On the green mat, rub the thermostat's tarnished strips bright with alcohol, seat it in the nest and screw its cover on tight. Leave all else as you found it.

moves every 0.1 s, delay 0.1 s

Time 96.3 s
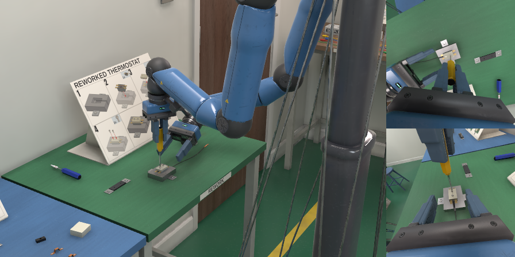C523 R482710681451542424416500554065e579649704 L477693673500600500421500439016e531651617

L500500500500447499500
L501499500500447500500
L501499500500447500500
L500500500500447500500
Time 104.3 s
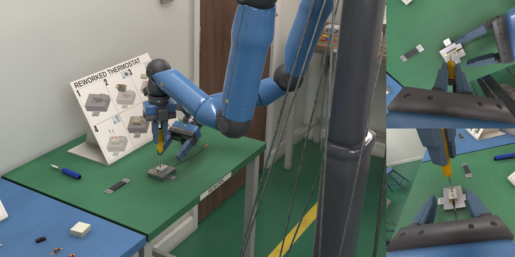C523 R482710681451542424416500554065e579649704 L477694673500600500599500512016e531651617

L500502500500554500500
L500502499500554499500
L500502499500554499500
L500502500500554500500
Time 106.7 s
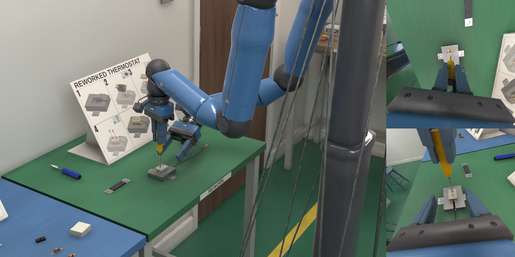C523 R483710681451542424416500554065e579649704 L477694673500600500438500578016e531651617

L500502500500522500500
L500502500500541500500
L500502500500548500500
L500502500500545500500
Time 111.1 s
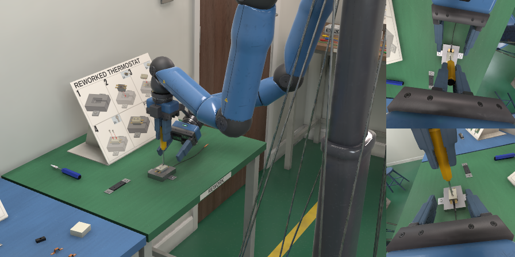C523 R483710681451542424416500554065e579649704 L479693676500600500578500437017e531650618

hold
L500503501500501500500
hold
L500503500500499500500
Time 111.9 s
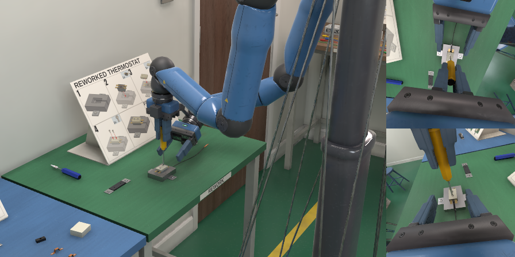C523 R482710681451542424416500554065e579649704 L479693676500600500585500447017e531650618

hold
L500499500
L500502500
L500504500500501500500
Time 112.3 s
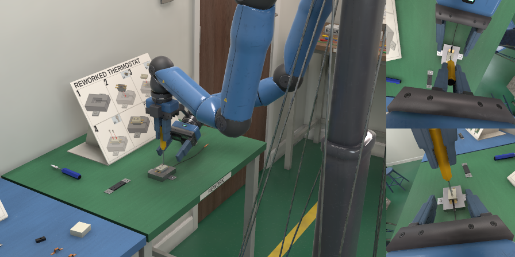C523 R482710681451542424416500554065e579649704 L479693677500600500585500447017e531650618

L500503500500509500500
L500503500500515500500
L500503500500511500500
hold
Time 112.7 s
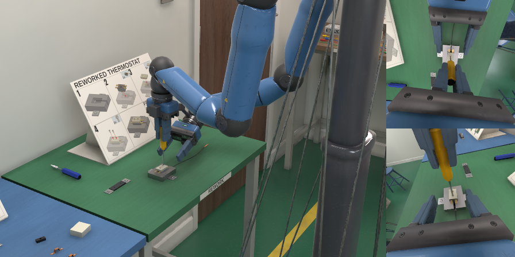C523 R483710681451542424416500554065e579649704 L479693677500600500576500435017e531650618

hold
L500503500500492500500
L500503500500485500500
L500500499500488500500
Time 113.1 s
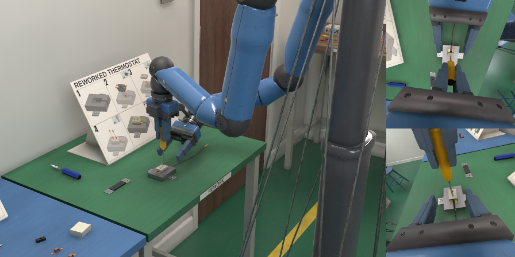C523 R483710681451542424416500554065e579649704 L479693677500600500583500444017e531650618

L500498499
hold
hold
L500502500
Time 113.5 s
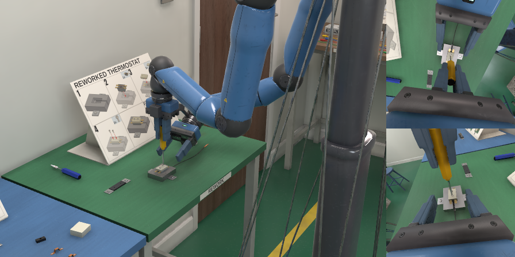C523 R482710681451542424416500554065e579649704 L479693677500600500585500447017e531650618

L500504500500502500500
L500503500500509500500
L500501500500515500500
L500501500500511500500
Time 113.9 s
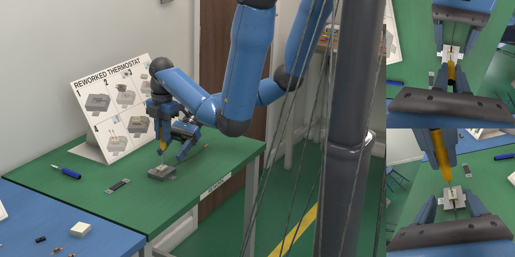C523 R483710681451542424416500554065e579649704 L479693677500600500578500437017e531650618

hold
hold
L500502500501523500500
L500502500501545500500
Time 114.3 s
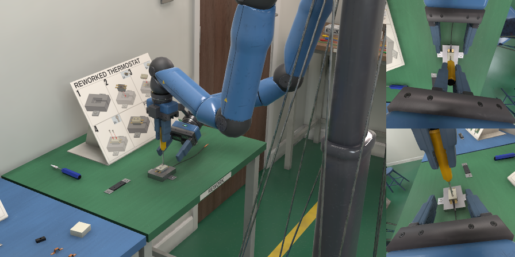C523 R482710681451542424416500554065e579649704 L479693676500600500566500425016e531650618

L500502500500553500500
L500502500500554500500
L500502500500554500500
L500502500500554500500
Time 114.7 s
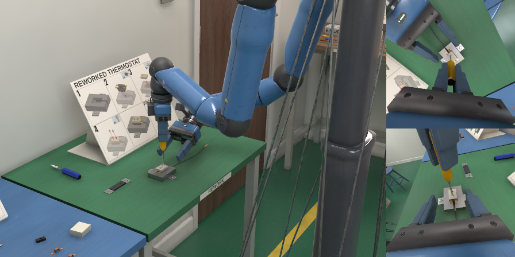C523 R482710681451542424416500554065e579649704 L479693676500600500492500400016e531650618

L500502500500554500500
L500502500500554500500
L500502500500554500500
L500502500500554500500
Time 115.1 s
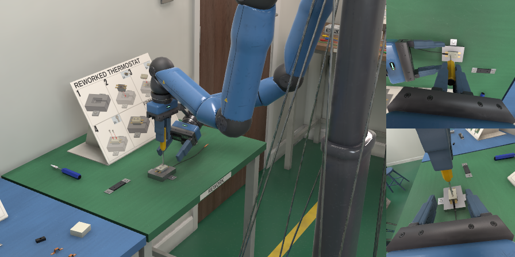C523 R483710681451542424416500554065e579649704 L479693676500600500422500437016e531650618

L500502500500554500500
L500502500500554500500
L500502500500554500500
L500502500500554500500
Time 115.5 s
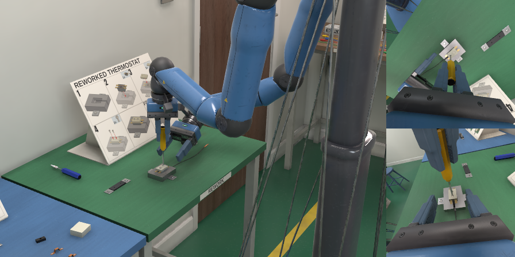C523 R482710681451542424416500554065e579649704 L479693676500600499401500514016e531650618

L500502500500554500500
L500502500500554500500
L500502500500554500500
L500501500500550499500
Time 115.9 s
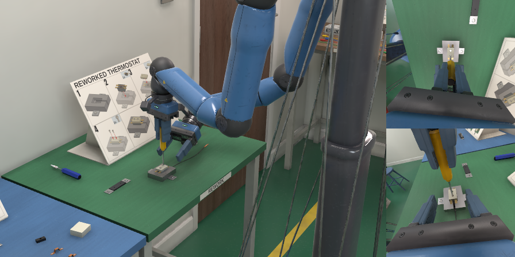C523 R482710681451542424416500554065e579649704 L479693676499600499442500581016e531650618

L500498500500531499500
L500496500501508500500
L500496500501480500500
L500498499500458500500
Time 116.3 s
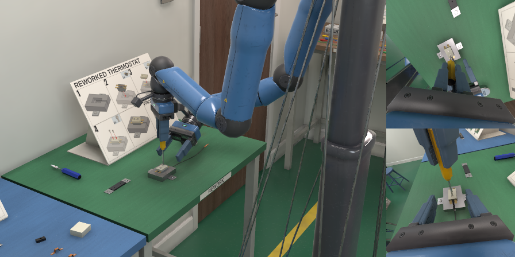C523 R482710681451542424416500554065e579649704 L479693676500600500453500588016e531651618

L500499499499449500500
L500500500500447500500
L500500501500447500500
L501500500500447500500
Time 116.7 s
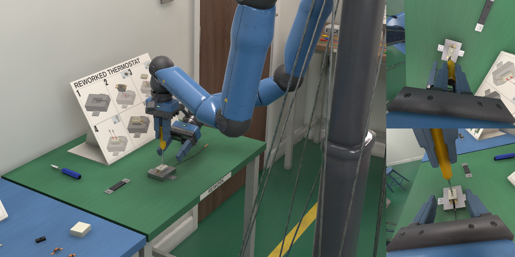C523 R482710681451542424416500554065e579649704 L479692676500600500404500529016e531650618

L501500500500447500500
L500500500500447500500
L500499500500447500500
L500499500500447500500
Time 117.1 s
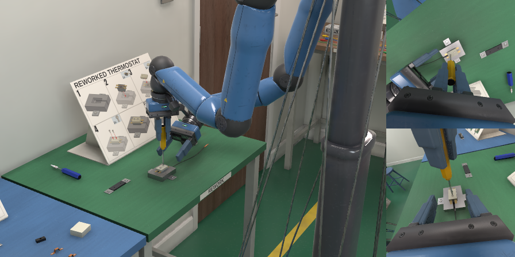C523 R482710681451542424416500554065e579649704 L479692676500600500413500451016e531650618

L500500500500447500500
L500500500500447500500
L500500500500447500500
L501500500500447500500
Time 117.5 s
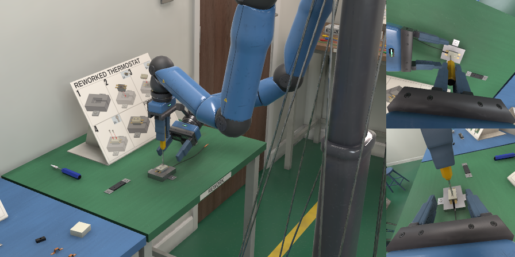C523 R482710681451542424416500554065e579649704 L479693676500600500475500403016e531650618

L501500500501447500500
L500500500501447500500
L500500500500447500500
L500499500500448500500
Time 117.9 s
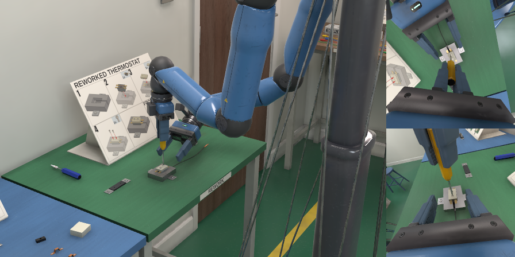C523 R482710681451542424416500554065e579649704 L479693676500600500553500415016e531650618

L500499500500447500500
L500500500500447500500
L500500500500447500500
L500500500500447500500
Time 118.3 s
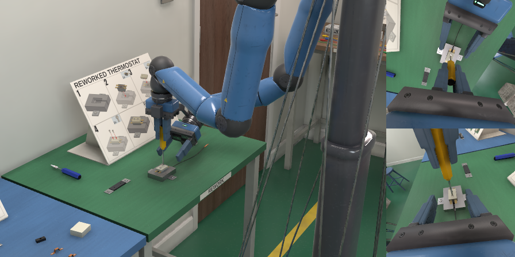C523 R482710681451542424416500554065e579649704 L479693677500600500598500479016e531650618

L500500500500447500500
L500500500500450500500
L500502500500469500500
L500504500500491500500
